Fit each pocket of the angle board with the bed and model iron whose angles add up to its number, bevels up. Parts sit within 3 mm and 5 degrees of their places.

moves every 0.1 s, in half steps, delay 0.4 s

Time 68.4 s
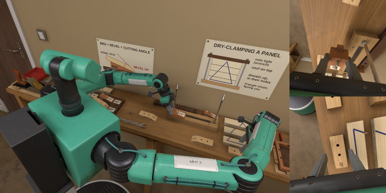C538 R631702406480598508536500593054e580641331 L542691463539591486534500594043e442665510

L401502543
L401502545
L401502545
L401502545
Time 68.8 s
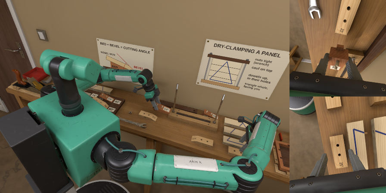C538 R631702406480598508536500593054e580641331 L520691473539591486534500594043e422666520

L401502545e390488504
L401502545e388484497
L401502545e384484490
L401502543e382480483
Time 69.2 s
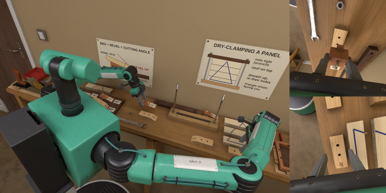C538 R631702406480598508536500593054e580641332 L498692482539591486535500594043e398668525

L403502544
L403502544
L403502544502502501500
L403502544
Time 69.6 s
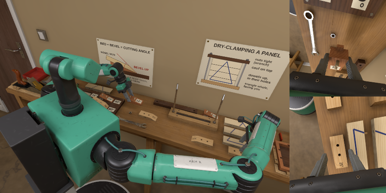C538 R631702406480598508536500593054e580641332 L477692492539591486535500594043e371664525

L405502544
L405502544
L403500544
L403500544
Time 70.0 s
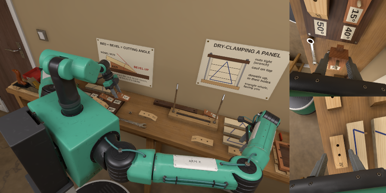C538 R631702406480598508536500593054e580641332 L455693502539591486536499593043e345658517

L405502544
L405502544
L403502544501500502500e453460442
L403504544
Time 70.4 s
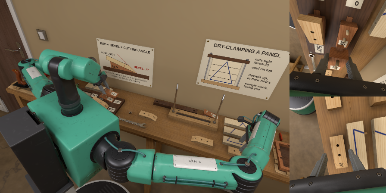C538 R631702406480598508536500593054e580641332 L431694513539591486536500593043e319644500

L405508544
L406512542
L407518543
L412528540
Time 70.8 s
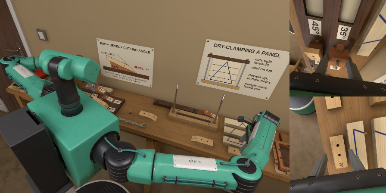C538 R631702406480598508536500593054e580641332 L412694522538591486536500593043e309635489

L435540528
L459544517
L481528509
L494508500
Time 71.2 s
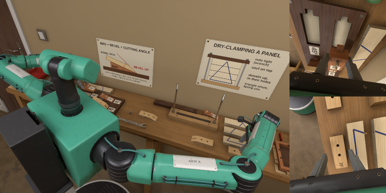C538 R631702406481598508536500593054e580641332 L391698532538591485536500593043e303628478

hold
hold
hold
hold
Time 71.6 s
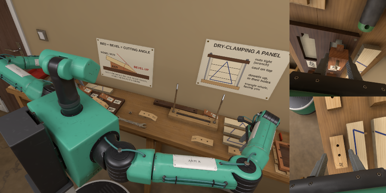C538 R631702406481598508536500593054e580641332 L383706535538591485536500593043e303627477

L501498498
hold
L501498498
L501498498
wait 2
R499520498 L495506496498500499500
R501544498 L494514494497500497500
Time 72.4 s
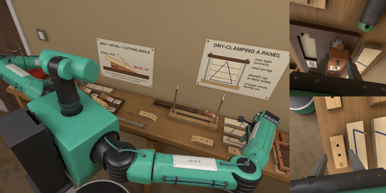C538 R631702406481598508536500593054e580641332 L384706535538591485536500593043e303627477

R501556498 L495514494
R499556498 L499510498
R499544496 L499508498
R501526498500502500460e500504508 L499510498
R498512499500500500460 L499512498
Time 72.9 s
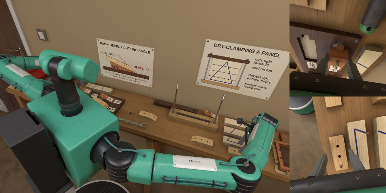C538 R631707406481598508536500593054e580643332 L383707534539591484536501593043e303627477

R498502499500500500460 L499514498
R499502498498500499490 L501510498
R501502498500500500490
R501502498500500500490
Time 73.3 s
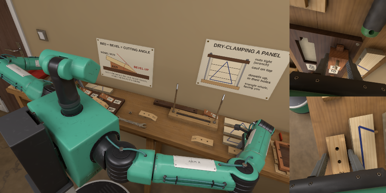C538 R631717406480598508536500593043e580646334 L383710534539590484536501593043e303627478

hold
R498502499
hold
hold
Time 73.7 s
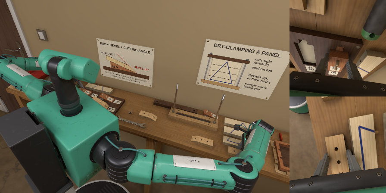C538 R631717406480598508536500593043e580646334 L382711534539591484536501593043e303628478

L501494496
L501484496
L501474496
R499502498 L501474498
L501484498
hold
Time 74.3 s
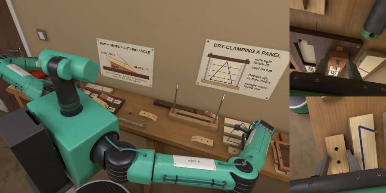C538 R631717406480598507536500593043e580646334 L382710534539591484536501593043e303627478

hold
L498502499504500507500
L498508501507500512500
L498510499
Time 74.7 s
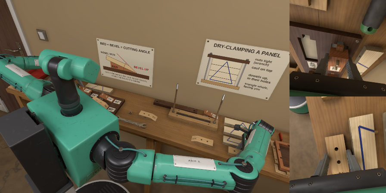C538 R631717406480598508536500593043e580646334 L383707534539591484536501593043e303627477

L500508500501500502500
L501506498
L501508498
L499510498
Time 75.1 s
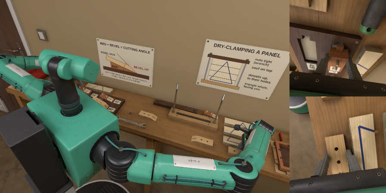C538 R631717406480598508536500593043e580646334 L382708534534593486536500593043e303627478

L499512498
L499508498
hold
hold
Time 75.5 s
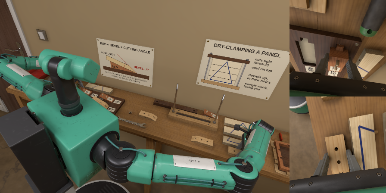C538 R631717406480598508536500593043e580646334 L382710535533593487536500593043e304627479

R499472498 L501500498500500500511
R494444500
R471430514
R443436529501500502500 L496494499
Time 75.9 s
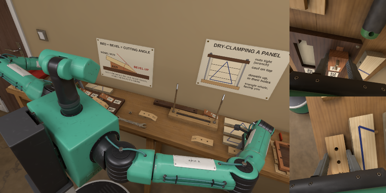C538 R631717406480598508536500593043e580646334 L382712534533593487536500593043e304627479

R423454539501500504500 L496470499
R411472546501500504500 L499444498501500502500
R408484549501500504500e501490504 L498434499506500514500e496500493
R408490549503500505500e501490511 L494436500511500526500
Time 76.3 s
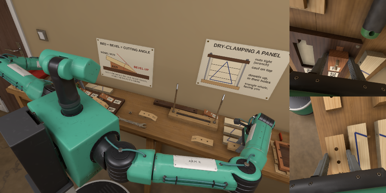C538 R627706408481598507536500593043e580643332 L383712534533593487536501593054e304627479

R405492550503500505500 L491438501513500531500
R406492549 L491442501513500533500
R406494549501500504500 L491450501512500529500
R408496549503500505500 L493460502510500522500
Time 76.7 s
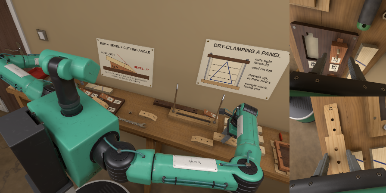C538 R605700421478597508536500593043e580639331 L382698535523597491536500593054e303626477

R407496551503500505500 L496476499505500512500
R406494549e502496540
R406494549501500504500e501490544
R408494549503500505500
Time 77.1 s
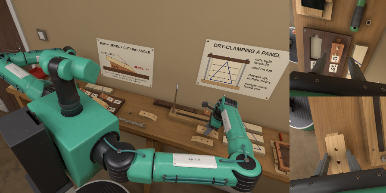C538 R587699431475597509536501593043e580639334 L380688535504600499536499593054e304626479

R408496549
R408496547503500503500
R408494549503500505500
R406494549e492494569
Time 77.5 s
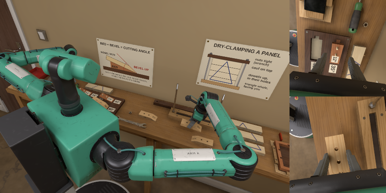C538 R563698444472596510536501593043e581638345 L380686535500600500536500593054e305627480

R408494549501500502500e489494572
R408494547503500503500e485494569
R408496547503500505500
R408494547503500505500
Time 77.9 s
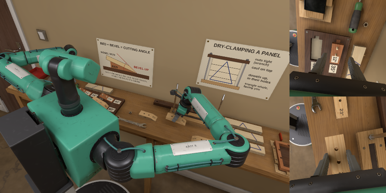C538 R542697455470595511536501593043e580638359 L380686535500600500536500593054e305627480

R408494549 L501496498
R408494549503500503500
R408494547503500505500
R408496547e461494578
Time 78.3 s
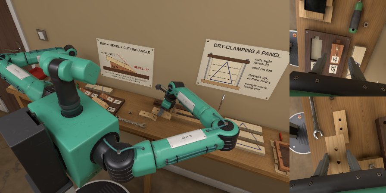C538 R524697465468594512536501593043e577637371 L380686535500600500536500593054e305628480

R408494547503500503500
R408494549503500503500
R408496547
R408494547503500505500
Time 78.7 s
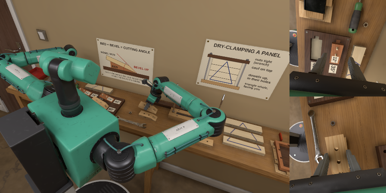C538 R503696477465593513536501593043e571637388 L380686536500600500536500593054e305628480

R408494547
R408494547503500503500
R408494549503500503500
R408496549e427500561
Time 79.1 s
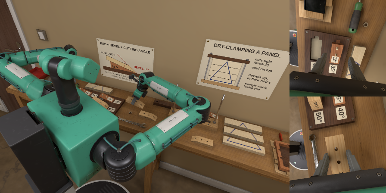C538 R480695490463592514536500593043e557637409 L380687536500600500536500593054e305627480

R408498547503500505500e424500558
R408502547e418510556
R410508548503502503500
R415514545503502503500
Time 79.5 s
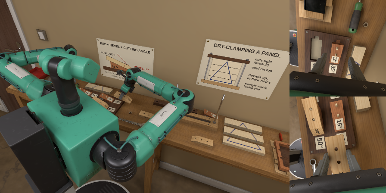C538 R459694501461591515536500593043e541637423 L380686536500600500536500593054e305627480

R431526535
R454534521501500502500
R479522508
R498504501
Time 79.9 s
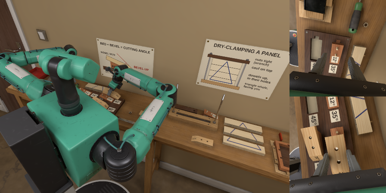C538 R441696511459590516536500593043e528639432 L380687536500600500536500593054e305627480

R503498497502500501500
R501498496
hold
hold
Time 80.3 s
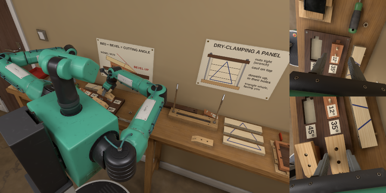C538 R432701516458589516536500593043e517644437 L380686536500600500536500593054e305627480

hold
R502498494
R502498492 L501498496
hold
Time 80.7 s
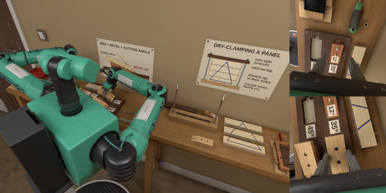C538 R433702516457589517536500593043e517644437 L380686536500600500536500593054e305627480

hold
R499500498
R498504499
R498508499
R498508499
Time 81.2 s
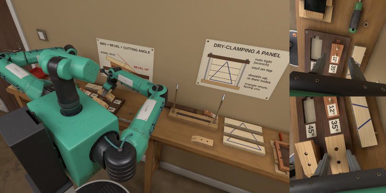C538 R433702516457589517536500593043e518644437 L380687536500600500536500593054e305627480

R498506499
R499508498
R497512497
R496516499
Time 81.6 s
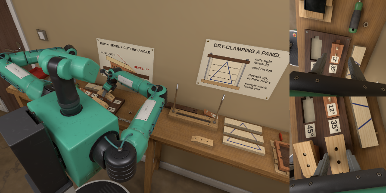C538 R432703516457589516536500593043e517645437 L380687536500600500536500593054e305627480

R496510499
hold
hold
hold
